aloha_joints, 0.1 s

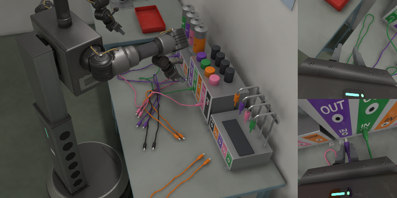R joints 93 11 -132 98 -65 -39 27, 596 -217 73, 56 -27 -78, -43 -91 0, 15. L joints 93 49 -110 125 -62 -42 -21, 535 299 159, 58 0 -82, 0 -100 0, 34. Torso joints 785. Base. Camera -487 -1296 1420, 44 56 -70, 79 -62 -1
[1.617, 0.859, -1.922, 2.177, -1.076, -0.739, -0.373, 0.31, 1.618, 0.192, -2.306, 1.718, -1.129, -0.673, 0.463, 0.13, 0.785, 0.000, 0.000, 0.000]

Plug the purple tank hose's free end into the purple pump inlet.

[1.615, 0.859, -1.923, 2.176, -1.075, -0.742, -0.374, 0.31, 1.558, 0.229, -2.255, 1.659, -1.113, -0.711, 0.375, 0.00, 0.786, 0.000, 0.000, 0.000]
